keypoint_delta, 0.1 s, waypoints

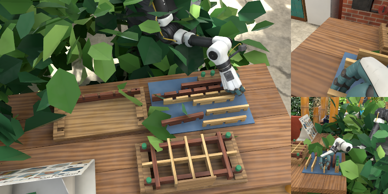R 399 1128 764, 50 86 7, 13 0 -99, 5, tips 15 36 125, 24 55 126, 6 56 125, -10 41 60, -21 40 54. Base. Camera 1172, -3 84 54, 100 4 0

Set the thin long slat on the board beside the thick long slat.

R516499502500499495499499504t502522492i497489495m500491495r500501498l500501499 B500500500
